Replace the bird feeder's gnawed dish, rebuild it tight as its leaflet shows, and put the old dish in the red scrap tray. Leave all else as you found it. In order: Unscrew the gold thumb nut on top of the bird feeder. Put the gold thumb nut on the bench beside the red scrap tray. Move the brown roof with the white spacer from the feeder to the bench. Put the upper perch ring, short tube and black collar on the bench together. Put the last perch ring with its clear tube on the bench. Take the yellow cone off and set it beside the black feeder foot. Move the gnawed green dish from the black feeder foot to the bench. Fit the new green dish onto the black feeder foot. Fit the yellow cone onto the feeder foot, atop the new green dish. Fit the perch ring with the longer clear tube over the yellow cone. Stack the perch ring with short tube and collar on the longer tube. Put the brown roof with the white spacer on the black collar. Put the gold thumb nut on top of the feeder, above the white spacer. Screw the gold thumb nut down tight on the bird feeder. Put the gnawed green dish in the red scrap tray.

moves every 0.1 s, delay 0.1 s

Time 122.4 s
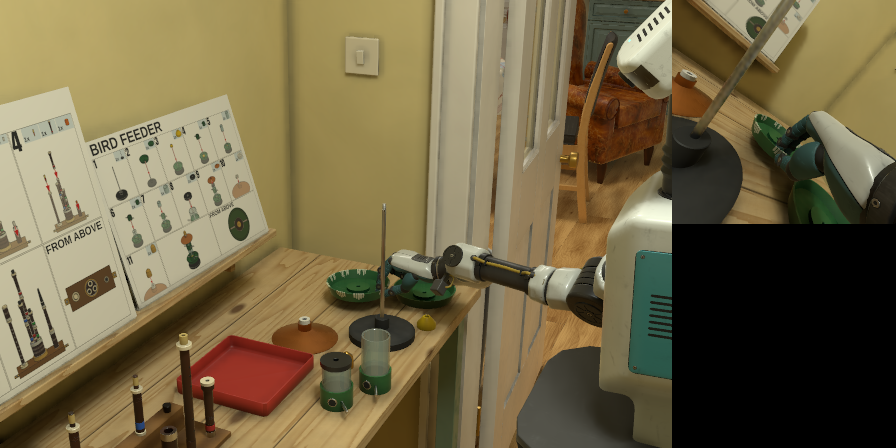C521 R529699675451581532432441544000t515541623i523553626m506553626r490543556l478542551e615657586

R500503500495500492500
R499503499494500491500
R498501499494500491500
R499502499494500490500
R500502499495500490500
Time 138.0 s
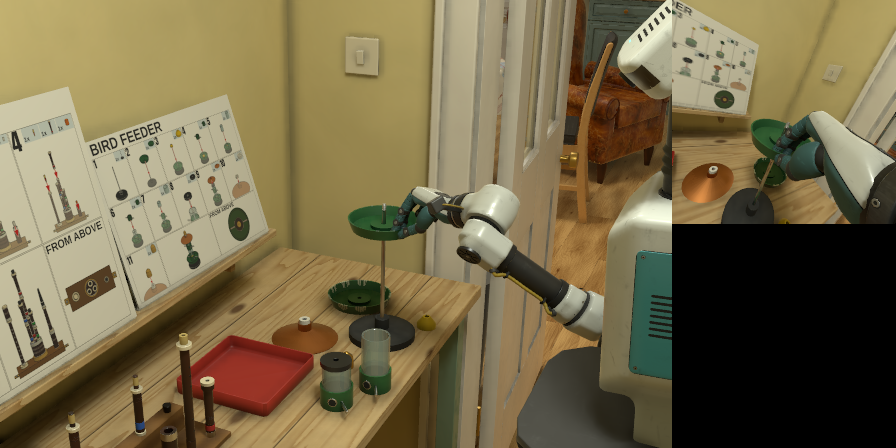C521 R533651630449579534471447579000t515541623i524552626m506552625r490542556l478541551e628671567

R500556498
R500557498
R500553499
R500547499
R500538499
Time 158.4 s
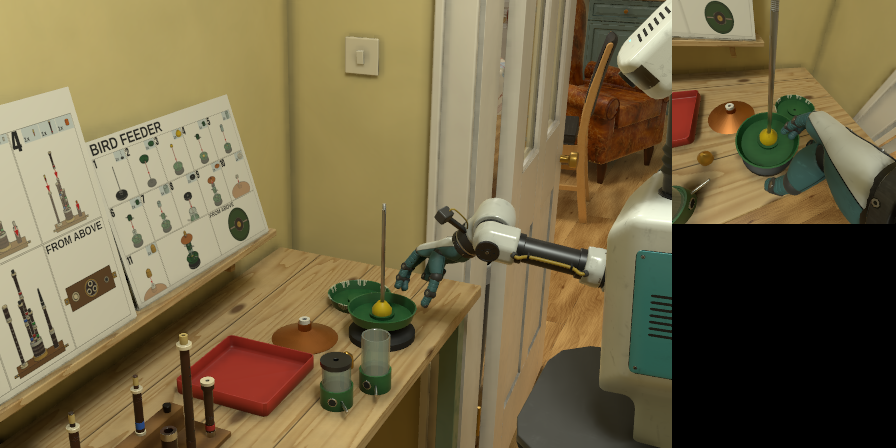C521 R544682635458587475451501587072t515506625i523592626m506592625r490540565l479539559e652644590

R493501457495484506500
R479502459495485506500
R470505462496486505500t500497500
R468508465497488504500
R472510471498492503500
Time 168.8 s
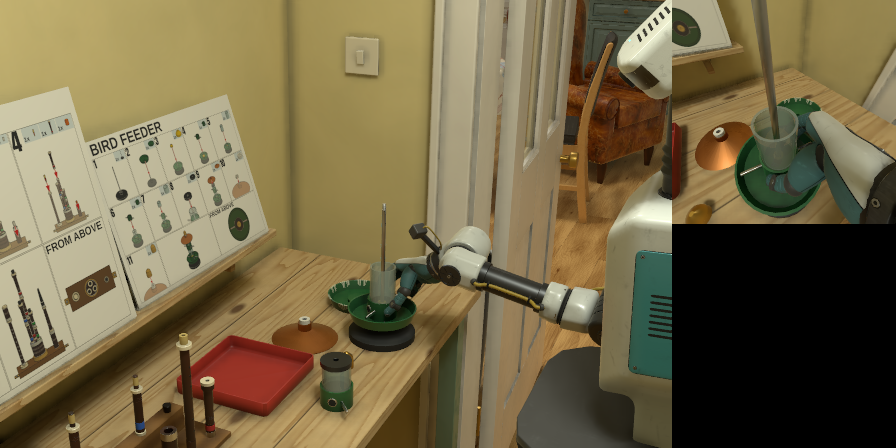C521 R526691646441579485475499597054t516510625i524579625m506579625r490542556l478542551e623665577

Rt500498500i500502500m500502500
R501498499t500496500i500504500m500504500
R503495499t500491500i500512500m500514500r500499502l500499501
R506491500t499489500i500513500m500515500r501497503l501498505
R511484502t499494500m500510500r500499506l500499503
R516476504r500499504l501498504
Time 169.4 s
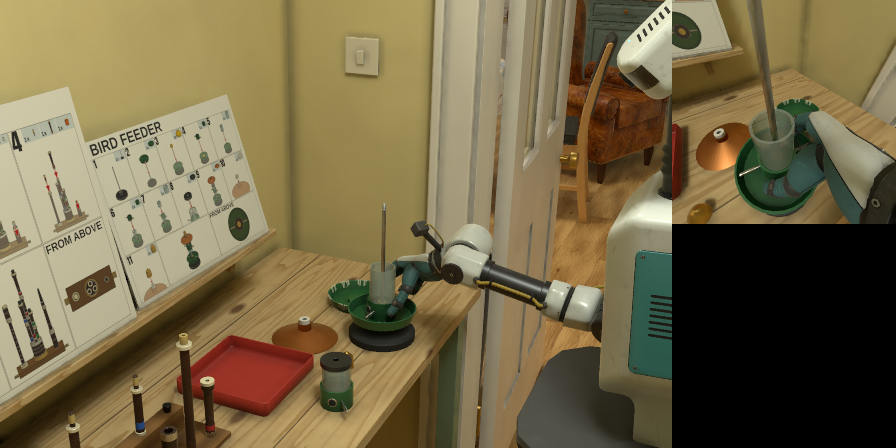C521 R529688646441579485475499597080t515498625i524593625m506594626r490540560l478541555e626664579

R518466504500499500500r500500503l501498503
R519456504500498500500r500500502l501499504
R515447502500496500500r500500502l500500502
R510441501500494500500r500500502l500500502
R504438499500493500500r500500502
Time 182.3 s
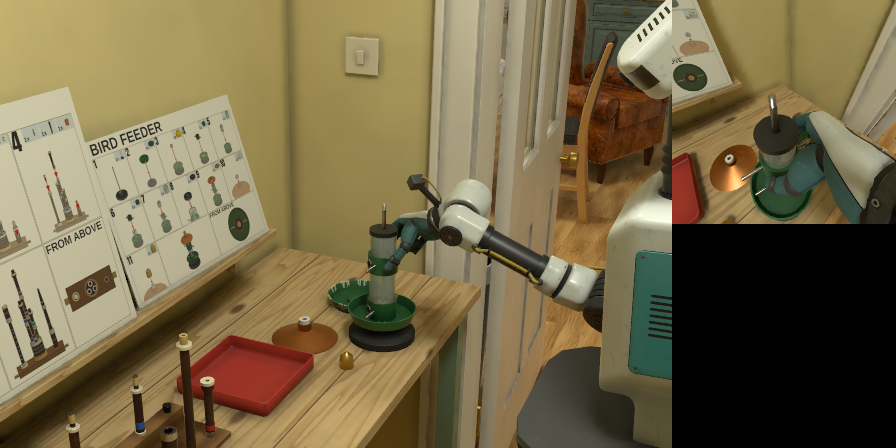C521 R527666645439579492487499599070t515503625i524588626m507588626r490542557l478541551e623660583

R515477501t500498500m500504499r500499504l501498504
R515467501501499499500l501499504
R510457500502498497500r500500502l501499504
R498449499502495495500r500500502
R485446498503493493500r500500502
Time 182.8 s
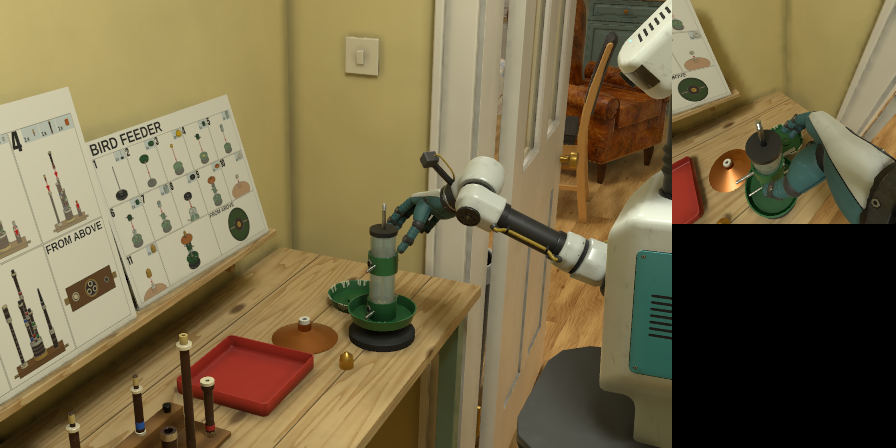C521 R533651646441581493485498599081t515499624i524595625m507594625r490540563l479539558e628650593

R473447497504492491500r500500502l500500501
R465454496505491489500r500500502
R461466494505490488500
R461480494506489487500
R461497494506489487500
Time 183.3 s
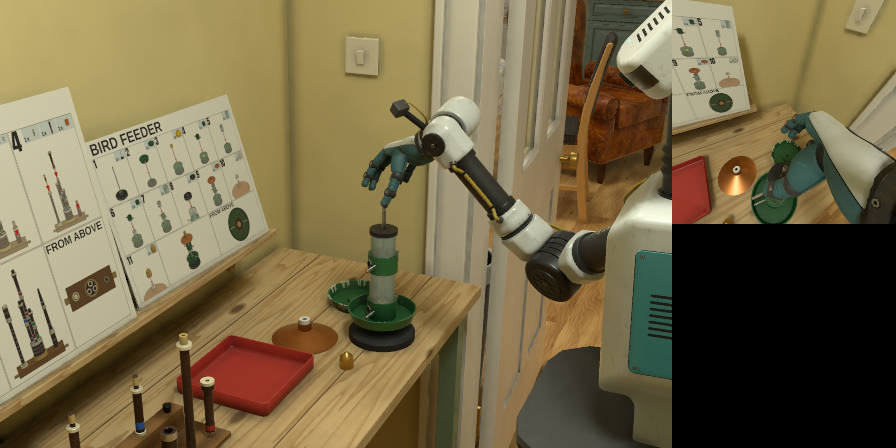C521 R518630645457590490469495595081t515499625i524595625m507594625r490540565l479539560e587644588

R461511494507489487500
R460528493507488486500
R461539494507488486500
R465548494506489487500
R470551495506491489500
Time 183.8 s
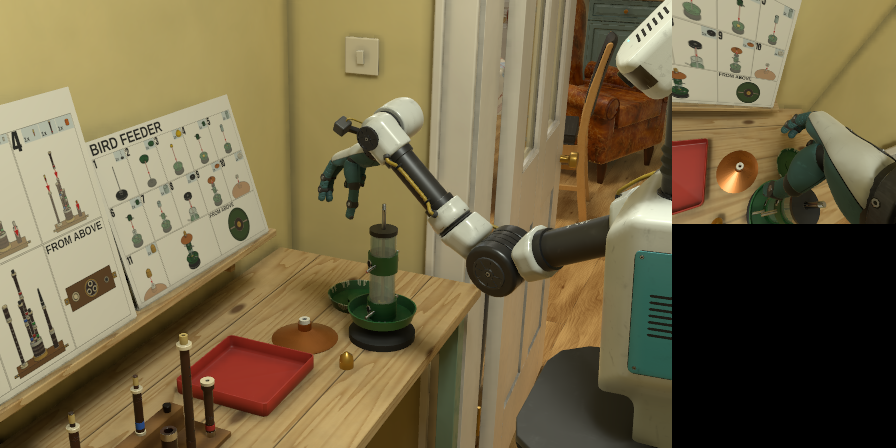C521 R499642643482598494449496586081t515499625i524595625m507595625r490540566l479539560e568639577

R475549496505492491500
R478546496504493493500
R483538497504494494500
R487531497503496495500
R492519498503497497500
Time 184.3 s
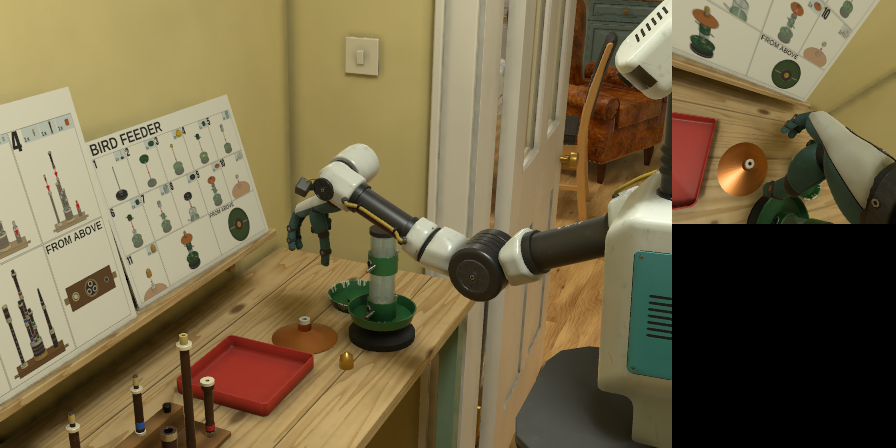C521 R488665642498600499437500578081t515499625i524595625m507595625r490540566l479539560e562637571

R496512499
R499505499
hold
R500498498500500500500
hold
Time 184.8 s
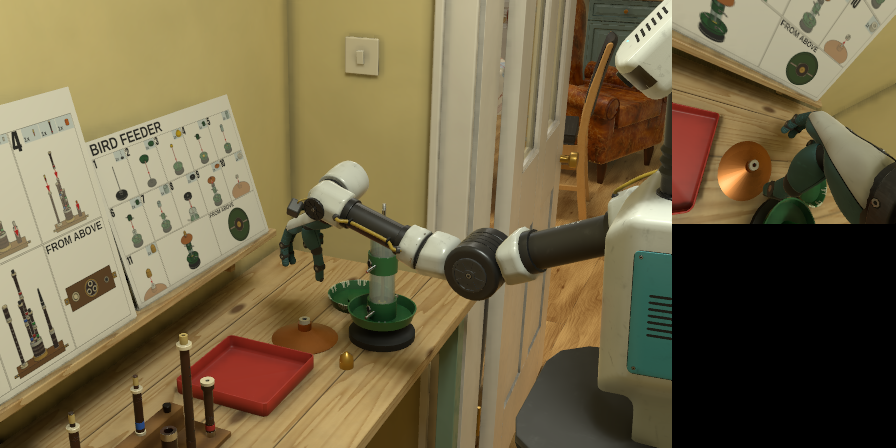C521 R486670642500600501436499577081t515499625i524595625m507595625r490540566l479539560e561637571

hold
R501498499
hold
hold
R502498499
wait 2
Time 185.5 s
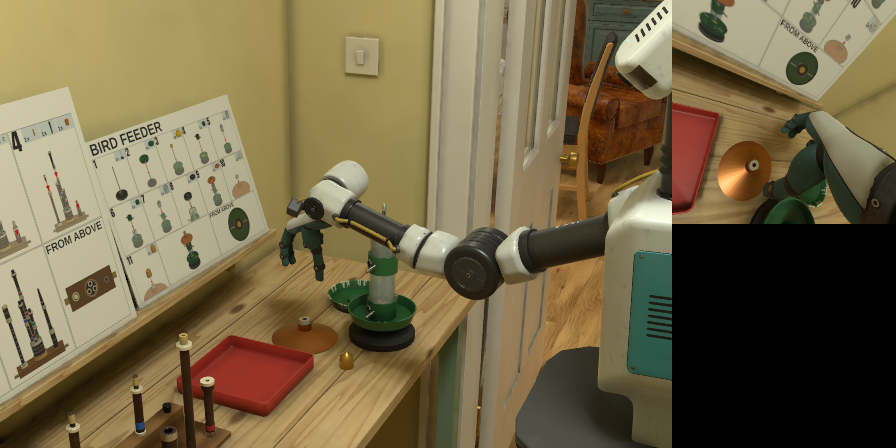C521 R486670642500600500436500577081t515499625i524595625m507595625r490540566l479539560e561637571

hold
R500501499
R500509499e499509502
R501518499e499521502
R501527498e499530502
R500524499500500500500e499529502
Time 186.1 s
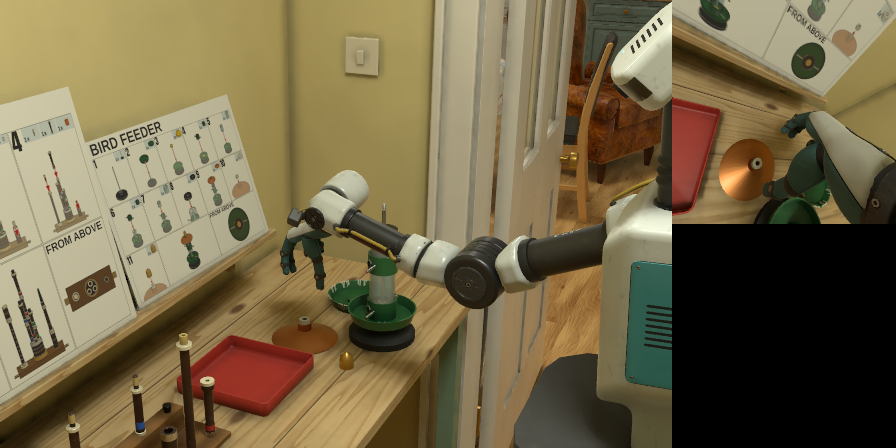C521 R486677642500600500436500577081t515499625i524595625m507595625r490540566l479539560e561644571

R501521499e499528502
R501517499e499528503
R501508499e497525503
R501499499e498513503
hold
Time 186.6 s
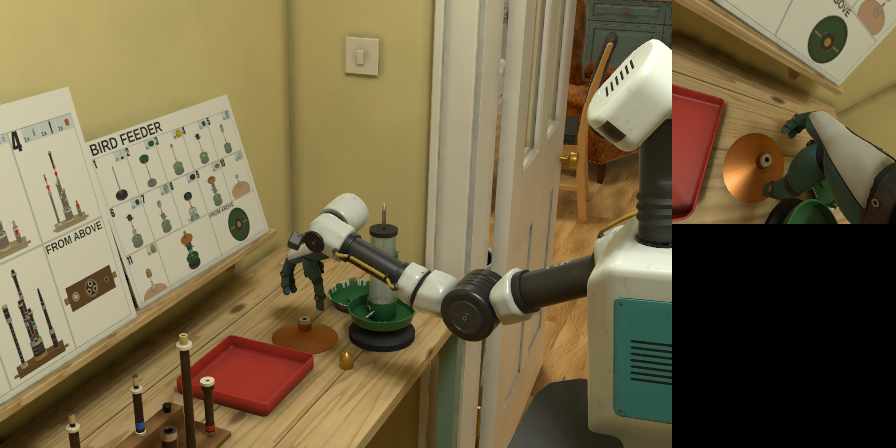C521 R487686642500600500436500577081t515499625i524595625m507594625r490540566l479539560e560657572

hold
hold
hold
R499504498t500503500i500495500m500496500
R499509498t500512500i500487500m500488500
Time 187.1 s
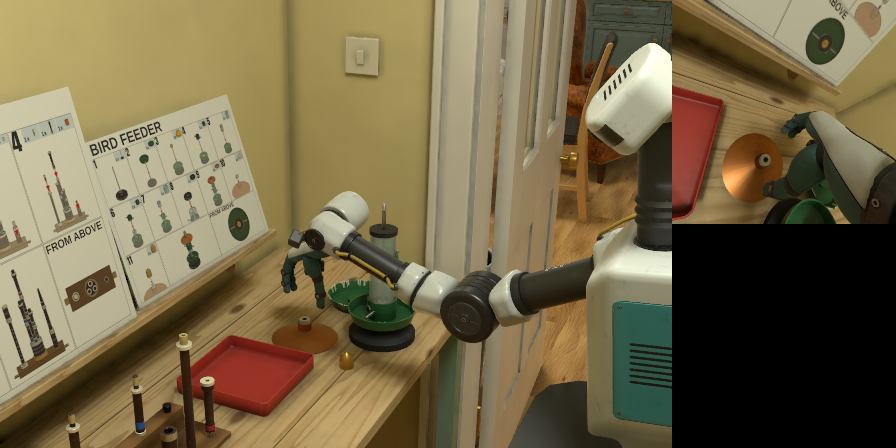C521 R486685642500600500436500577079t515500625i524593625m507594625r490540566l479539560e560656572

R500519497i500487500m500488500
R500527498t500511500i500487500m500488500
R500528498t500510500i500494500m500489500
R500522499t500509500i500495500m500495500
R501516498t500502500i500496500m500496500
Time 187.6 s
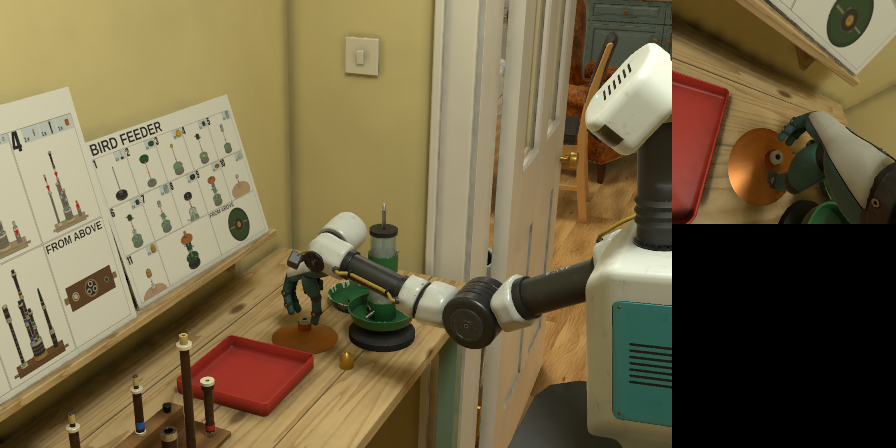C521 R486697642500600500436500576044t515517625i524577625m507575625r490540566l479539560e561659571

R501510498t500503500
R501505498t500503499m500498500
Rt500513497i499495499m500494498r500500498l500501498
R500498499t500504500i499498500m500498500r499500500l500500499
Rt500497501i500501501m500501501r500500501l500500501
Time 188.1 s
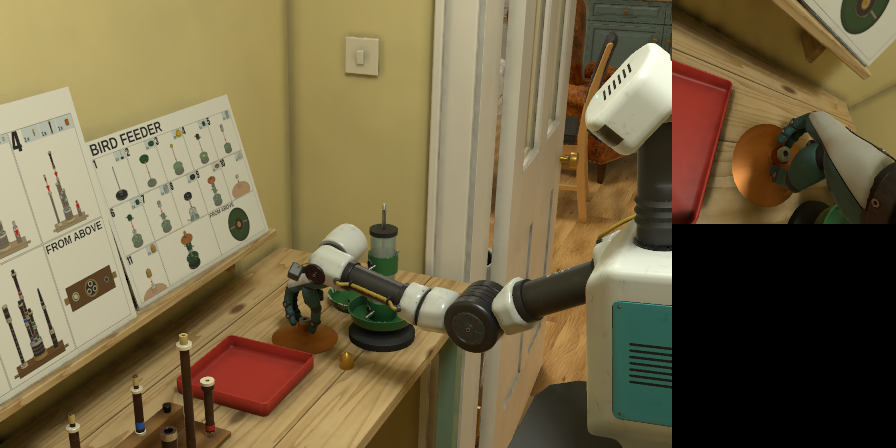C521 R486701642500600500436500577029t515526623i523571625m506570624r490540564l479539558e562660570

Rm500503501l500500501
Ri500502500r500500501
R500496499500500501500
hold
hold
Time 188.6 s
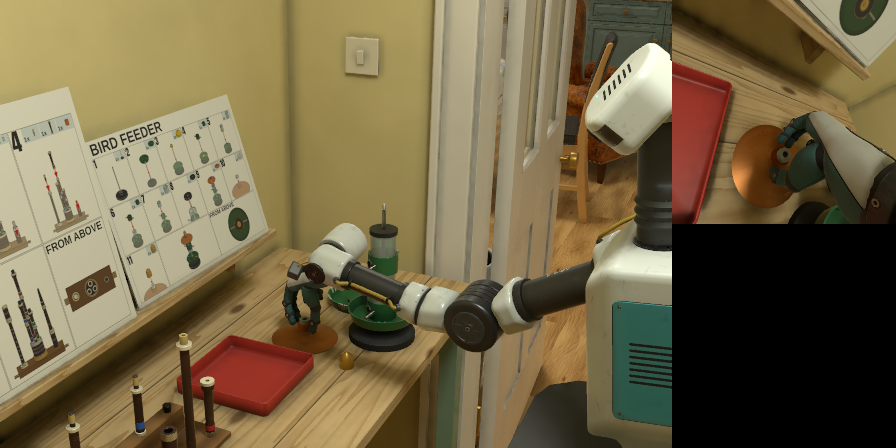C521 R486700642499600500436500577039t515520625i523574625m507573625r490540566l478539559e562660570

R501498499
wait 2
Rt500506500i500495500m500495500
hold
Rt500506500i500495500m500495500
Rt500505500i500495500m500495500
Rt500505500i500495500m500495500
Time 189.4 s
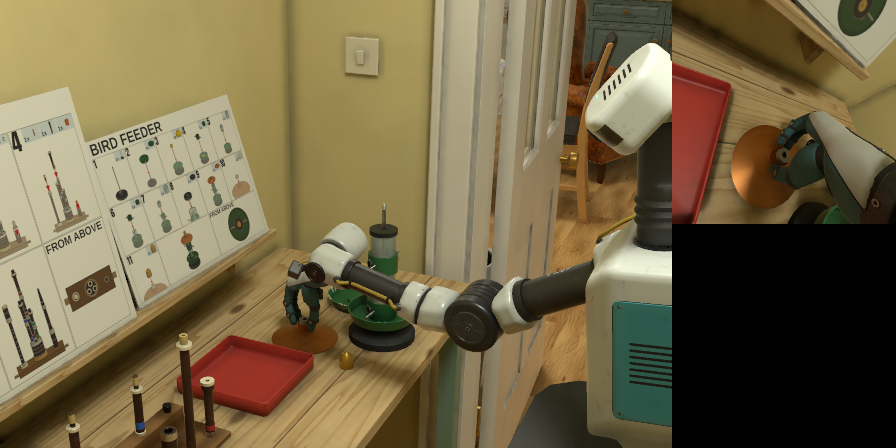C521 R486700642499600500436500577027t515526625i523568625m506568625r490540566l478539559e562660570

Rt500499500i500495500m500495500
Ri500495500m499500500
Rt500505499i500499500m500499500
Rt500511498i500499499m500498499r500500498l501500499
Rt501512497i500499499m500496498r500500497l501500497
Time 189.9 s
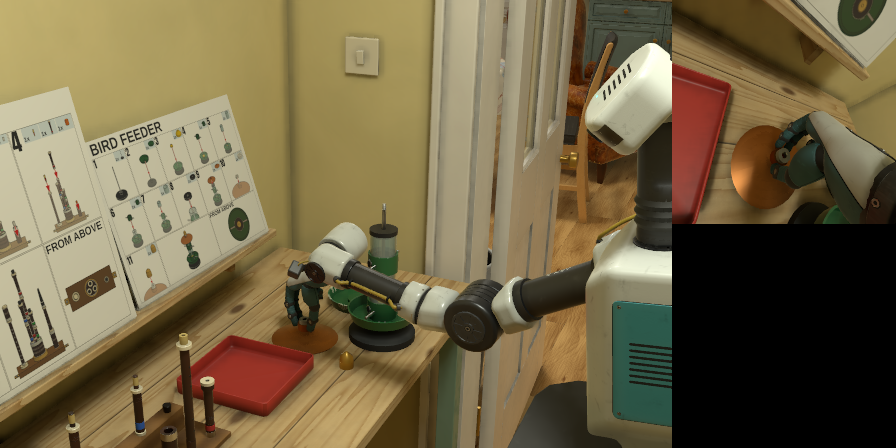C521 R486700642499600500436500577022t515528625i524564626m506565626r490540566l479539559e562660570

R501497499t501508498r500500497
R501494499t501508498i499496499r500500497l501500497
R501489499r500500497
R500481499r500500497l500500498
R500474499r500500497l500500498
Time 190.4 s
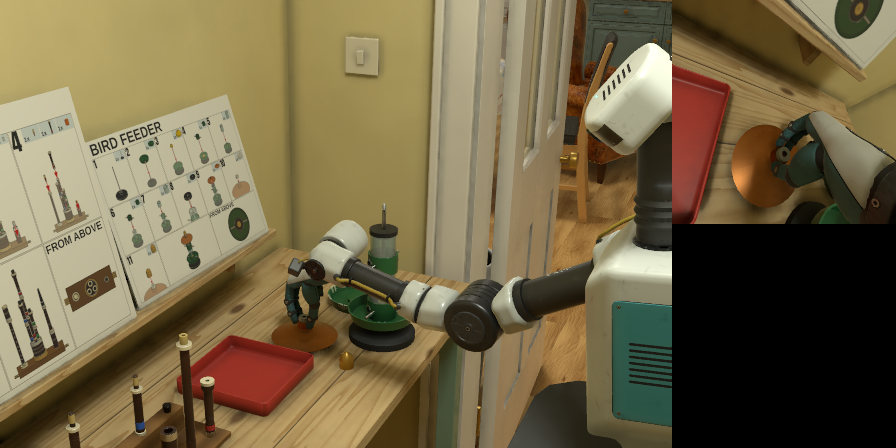C521 R486697642500600500436500577021t516529624i524565625m506565625r490540561l479539555e562659571

R501469498t500508498l500500498
R501470498t500509498i499495499m500495499r500501498l500501498
R501476499t500511497i499494498m500495498r500501498l500501498
R501484499m500494498
R501492499r500501499l500501499
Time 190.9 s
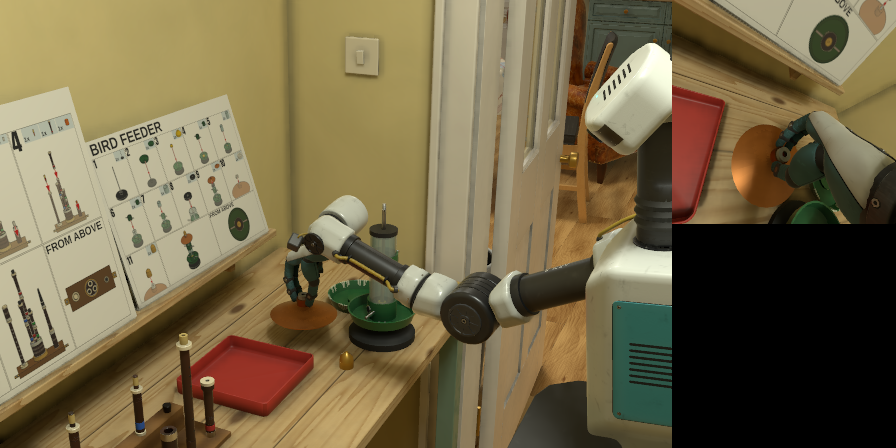C521 R486685642499600500436499577020t515529624i523564625m506564625r490540557l478540552e560657572

Rt501511497l500501499
hold
Rr499501499
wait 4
R500497498
hold
hold
R501498498
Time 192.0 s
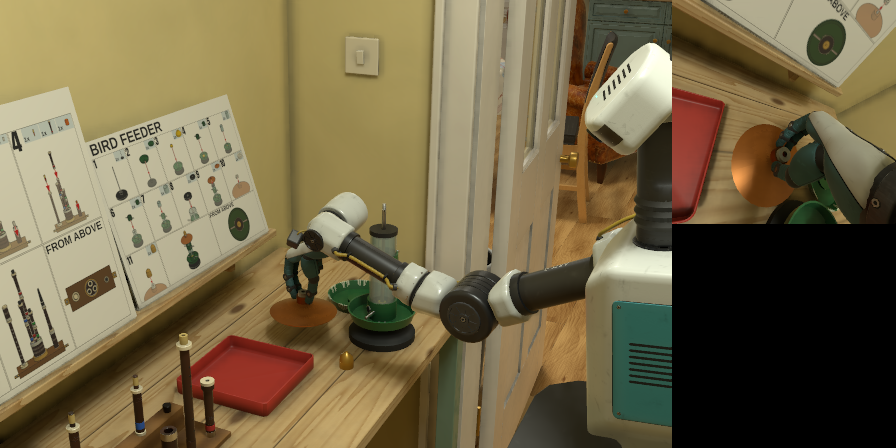C521 R486685642499600500436500577020t515529624i523564625m506564625r490542556l478541551e560656572

hold
R501496498
R501489499e499489501
R500482499e500479500
R500474499e500470500
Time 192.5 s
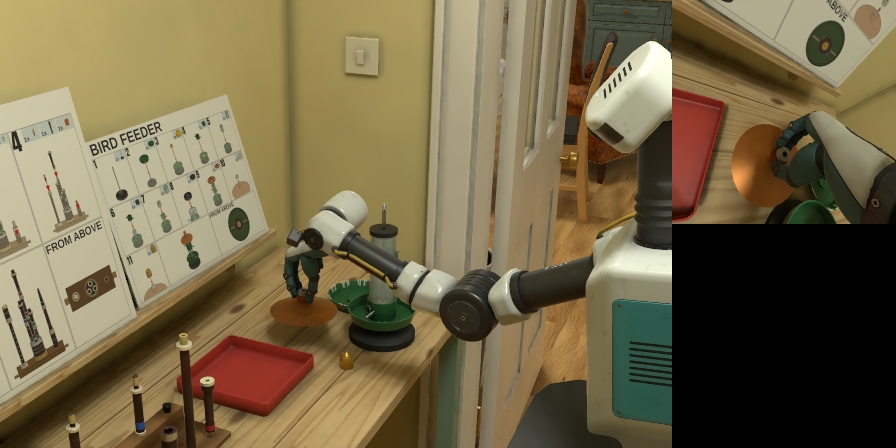C521 R486682642499600500436499577020t515529624i523564625m506564625r490542556l478541551e560653572

R501472498e500468499
R501471498e500468500
R501474498e501469500
R500476498e501470499
R500477499e501471500
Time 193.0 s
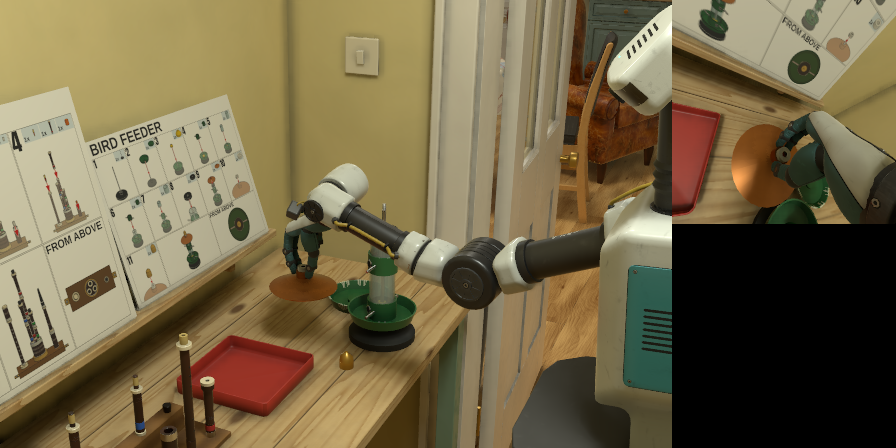C521 R486669642499600500436500577020t515529624i523564625m506564625r490542556l478541551e560638571

R501478499e501473500
R501479498e501473500
R501478498e501472499
R501478498e501471500
R501477498e501471500
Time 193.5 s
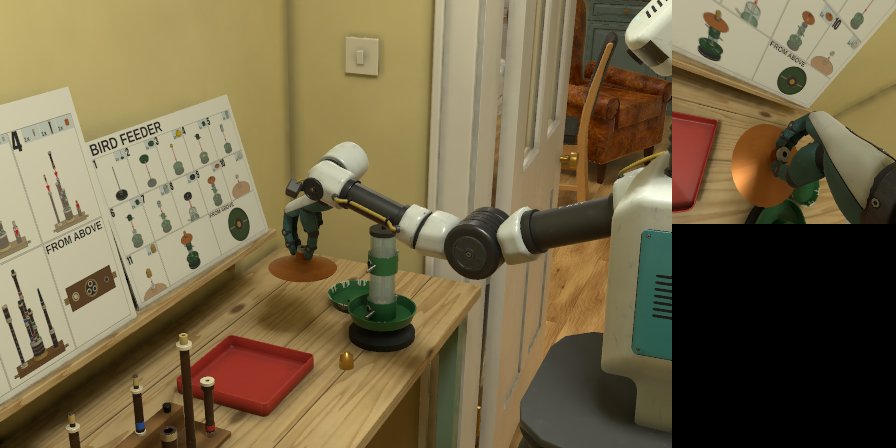C521 R486659642499600500436499577020t515529624i523564625m506564625r490542556l478541551e561625571

R501478498e500471500
R500478498e500471500
R500477499e500471500
R501478498e500472500
R501481498e501472500
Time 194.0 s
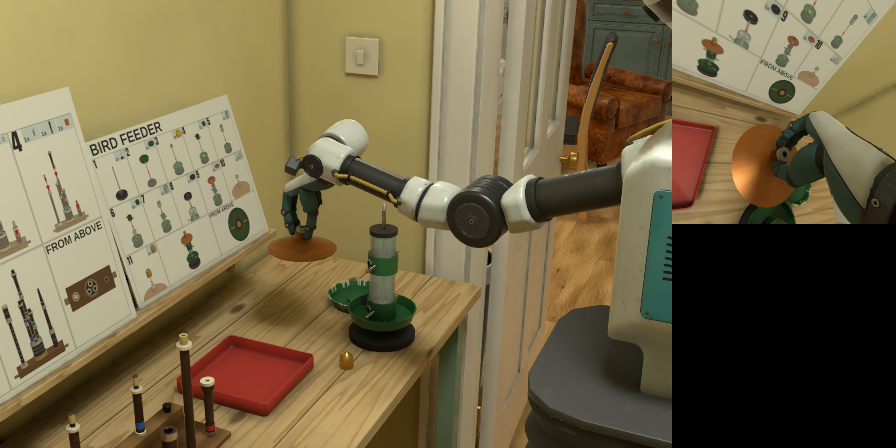C521 R486648642499600500436500577020t515529624i523564625m506564625r490542556l478541551e561611570

R501487498e500478500
hold
hold
hold
hold
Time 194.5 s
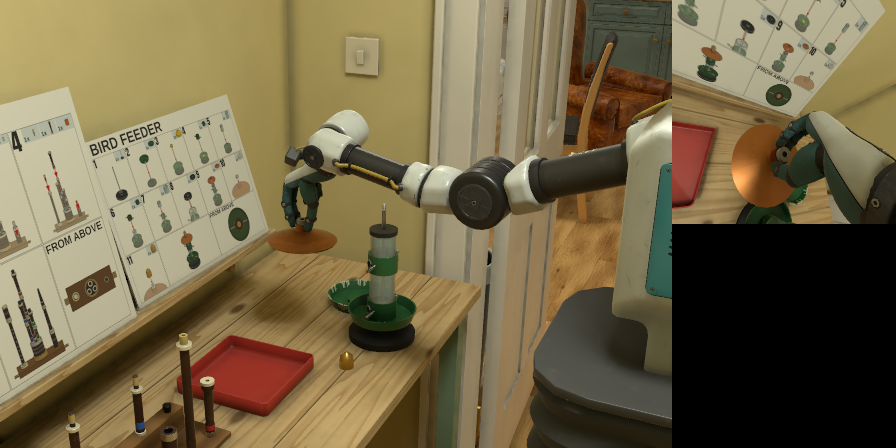C521 R486646642500600500436500577020t515529624i523564625m506564625r490542556l478541551e561606570

hold
hold
R503493500500501500500
R505490502
R509483505500502500500
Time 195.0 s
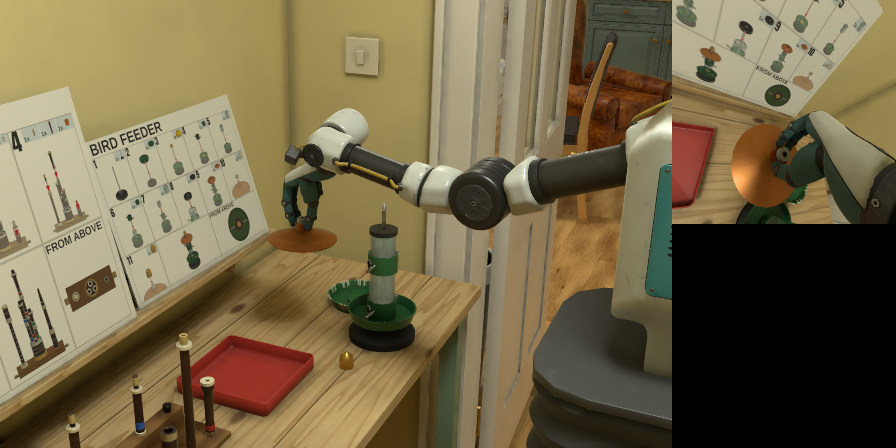C521 R486645642500600500436500577020t515529624i523564625m506564625r490542556l478541551e561606570

R513478507500503500500
R518470511500504500500
R524464513500504500500
R532459513500505500500
R540459510500506500500
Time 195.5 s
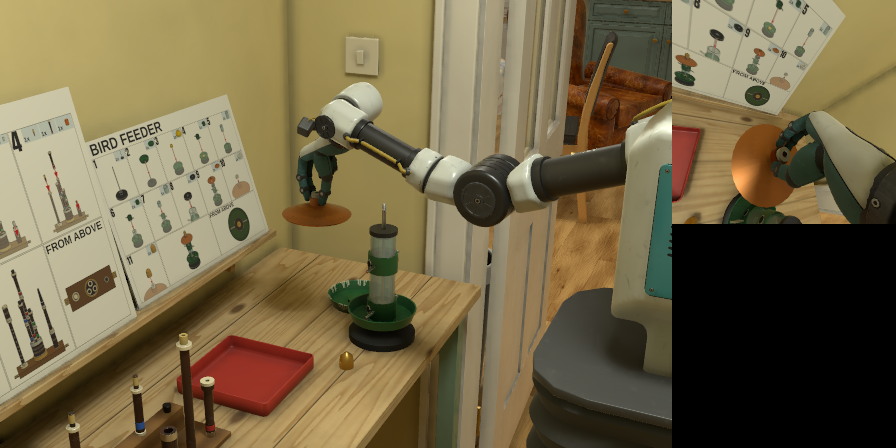C521 R496631648499600500442500581020t515529624i523564625m506564625r490542556l478541551e565607575

R544464504500507500500
R547472497500507499500
R547483491500506499500
R543493487500504499500
R534502487499503499500
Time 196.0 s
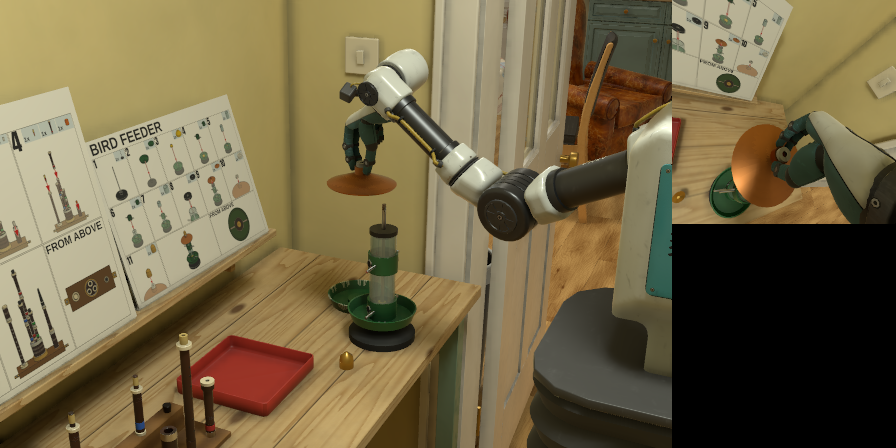C521 R519620647499600501451499587020t515529624i523564625m506564625r490542556l478541551e578617580

R525508490499502499500
R514510494
R506508497500501500500
R502503498
R501500498
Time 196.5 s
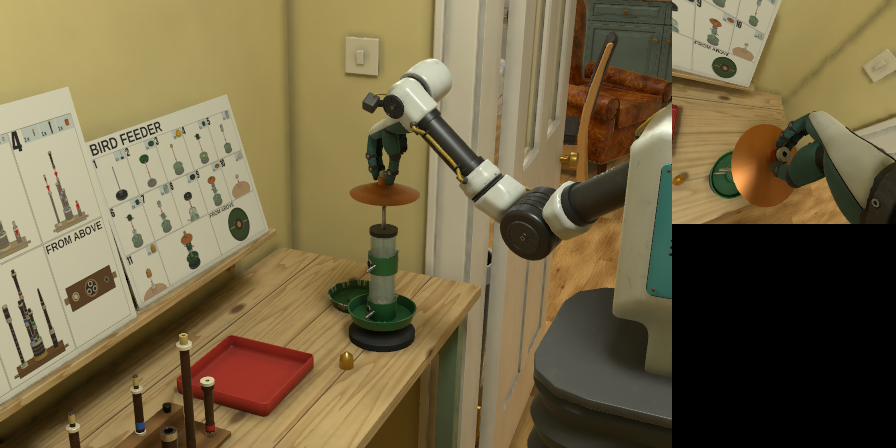C521 R526624645500600500453500588020t515529624i523564625m506564625r490542556l478541551e585623580

hold
hold
R500501498500500499500
R499504498
R499508498501500499500
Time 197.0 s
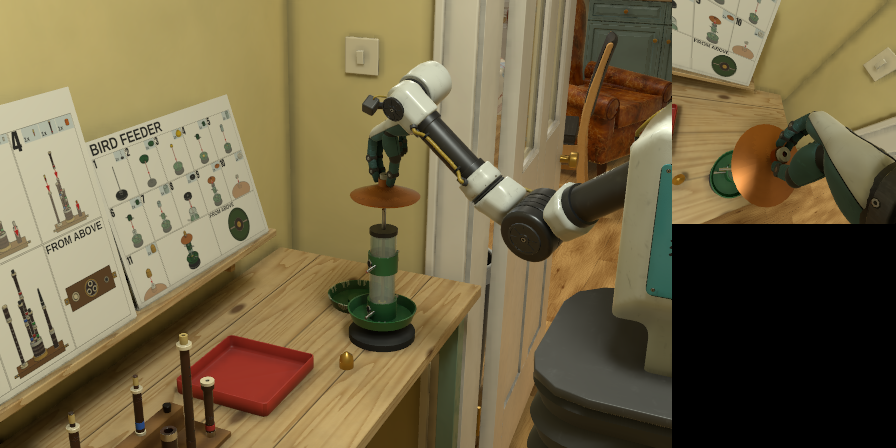C521 R526626645501600500453500588020t515529624i523564625m506564625r490542556l478541551e585624579

R499509498501500499500
R500508498
R501505498
R501503499
R501502499
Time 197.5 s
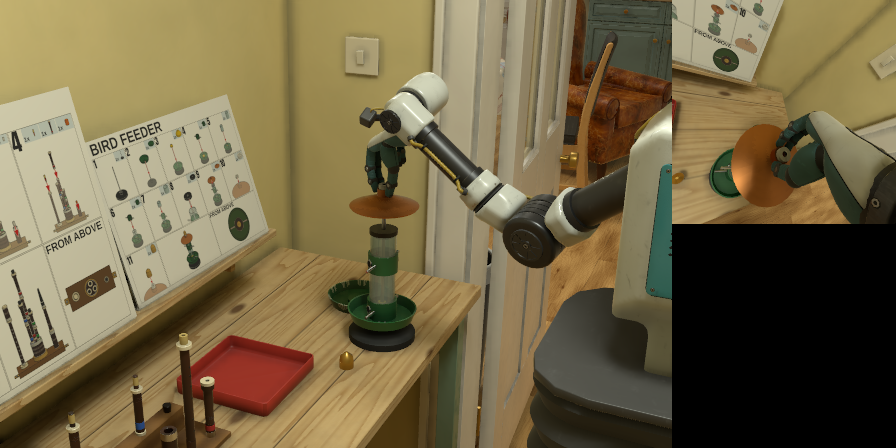C521 R525630645502600501453500588020t515529624i523564625m506564625r490542556l478541551e586626578

R500503499
R500503498
R500503498
R501502498
hold
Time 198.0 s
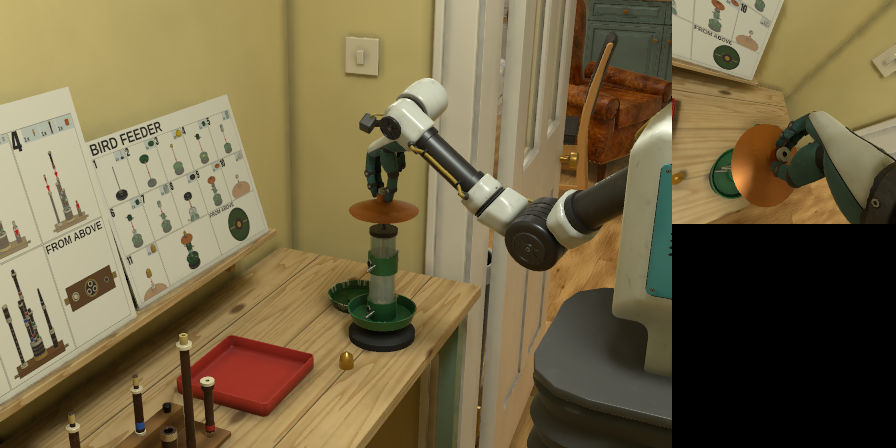C521 R525633645502600501453500588020t515529624i523564625m506564625r490542556l478541551e586627577

hold
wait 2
R500501498
R500505498
R500511498
R501515499
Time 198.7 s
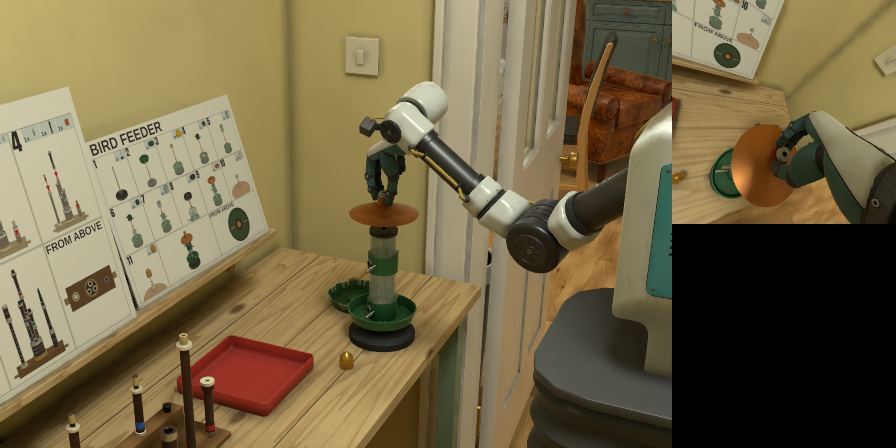C521 R525635645501600501453500588020t515529624i523564625m506564625r490542556l478541551e587628577

R501516499
R501512499
R500508498
R500505498
hold
